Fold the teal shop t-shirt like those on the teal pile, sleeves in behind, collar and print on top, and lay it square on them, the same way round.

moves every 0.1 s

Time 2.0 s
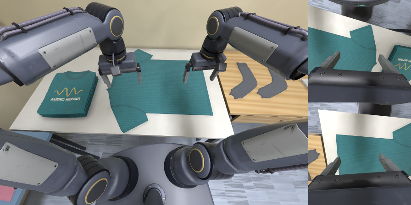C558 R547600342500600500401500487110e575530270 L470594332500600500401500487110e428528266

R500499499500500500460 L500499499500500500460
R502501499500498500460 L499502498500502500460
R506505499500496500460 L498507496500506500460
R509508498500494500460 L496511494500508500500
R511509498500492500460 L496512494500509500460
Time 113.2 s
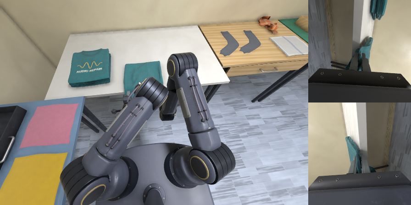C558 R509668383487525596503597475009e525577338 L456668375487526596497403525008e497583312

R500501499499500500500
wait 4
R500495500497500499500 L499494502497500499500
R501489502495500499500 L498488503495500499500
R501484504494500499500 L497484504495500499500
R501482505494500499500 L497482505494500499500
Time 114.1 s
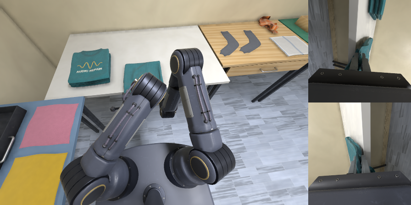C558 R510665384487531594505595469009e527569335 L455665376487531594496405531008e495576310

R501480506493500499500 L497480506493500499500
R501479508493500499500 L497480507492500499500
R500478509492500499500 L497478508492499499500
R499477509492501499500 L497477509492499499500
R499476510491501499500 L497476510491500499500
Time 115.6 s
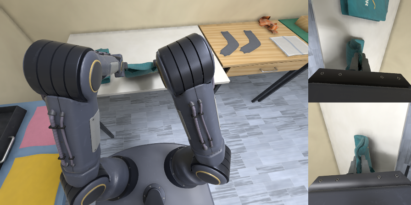C558 R506627401490573568510569428009e511540296 L451627393491573568490432572007e461537291

R497470510489501498500 L496470510489500498500
R498472509489500498500 L496471509489500498500
R498471509489500498500 L496470508489500499500
R498472507489501499500e497511515 L496472507489500499500e495506511
R497473505490501499500 L495473506490500498500e497508513
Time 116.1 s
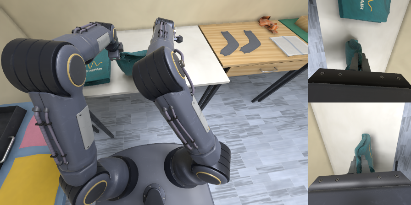C558 R504611407493585552512552415009e502547299 L448611399493586551488448585007e453537294

R496474505490500499500 L496474505491500498500e496509515
R496475504491499499500 L496475504491500499500
R496476503491500499500 L496476503491500499500
R496476502492500499500 L496476502492500499500
R496478502492500499500 L496478501492500499500
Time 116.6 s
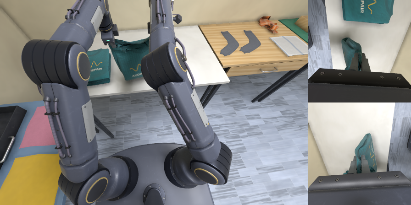C558 R502598409495593538513538408009e506551310 L446598402495593537487462592007e451543302

R496480500493500500500 L496480500493500499500
R497481500493500500500 L496481500494500499500
R497483499494500499500 L497483499494500500500
R497486499495500499500 L497486499495500500500
R498491498497499500500 L498492498497500500500
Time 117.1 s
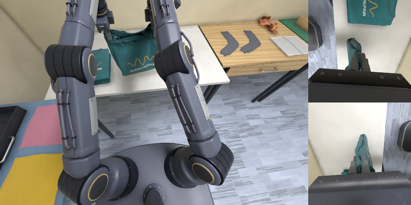C558 R499588410497597525513526404009e515559323 L443588402496597525487475596007e449552312

hold
L501498498
hold
hold
hold
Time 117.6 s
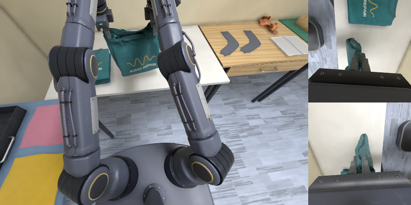C558 R499587410497597524514525404009e516560324 L443587402496597524487476596007e448554313

hold
R501499497
hold
hold
hold
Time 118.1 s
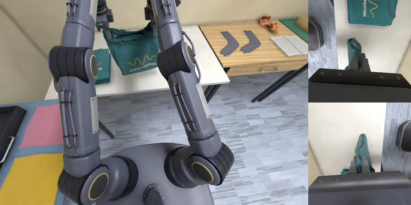C558 R499587410497597525514525404009e516559324 L443587402496597524487476596007e448554313

hold
R501500498499500500500
hold
hold
R501499497
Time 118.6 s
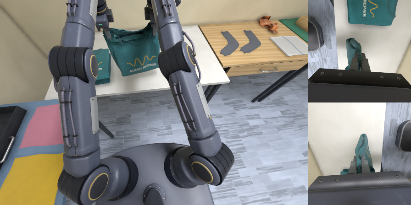C558 R499587410497597524514524404009e516560325 L443587402496597524487476596007e448554313

hold
hold
hold
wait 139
R501498498 L500498498
R501493498e499496501 L500493498e500497503
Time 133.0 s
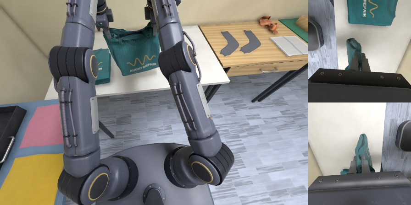C558 R499587410497597524514524404009e517560325 L443586402496597524487476596007e448554313

R501486498e498486500 L500486498e500488502
R500478498e501481502 L500479497e499483503
R500474498e505483506 L501474498e499485505
R501473498e507485508 L501472498e498487507
R501478498e504483504 L500477498e499485504
